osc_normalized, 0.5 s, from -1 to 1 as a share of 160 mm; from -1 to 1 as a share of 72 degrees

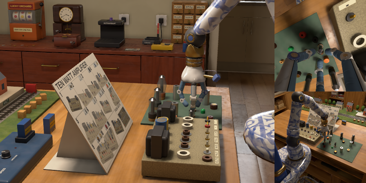R 415 -78 81, 0 0 -100, 80 60 0, 31, tips 0 -23 147, 20 12 146, -20 11 146. Base. Camera 341 1435 594, 17 -94 -30, -98 -18 0

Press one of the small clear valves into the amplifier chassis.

[0.004, 0.001, -0.157, 0.000, 0.000, 0.000, 0.65, 0.000, 0.025, 0.001, -0.021, -0.011, -0.001, 0.021, -0.007, -0.001, 0.000, 0.000, 0.000]
